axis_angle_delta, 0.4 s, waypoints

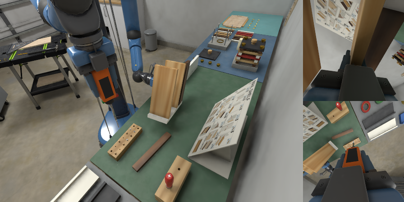R 721 -30 1286, 1 0 -100, 28 -96 0, 46. L 467 312 990, 72 69 -1, -65 68 -35, 22. Base. Camera 1092 -9 1557, -69 21 -70, 35 93 -7

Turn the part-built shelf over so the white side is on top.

right position: -0.2 -0.1 0.2; rotation: 0.47 -0.88 0.03 0.1; gripper: 3.7
left position: -0.3 -0.1 1.0; rotation: -0.71 -0.71 0.01 28.9; gripper: 0.0
base: 0.0 0.0 0.0
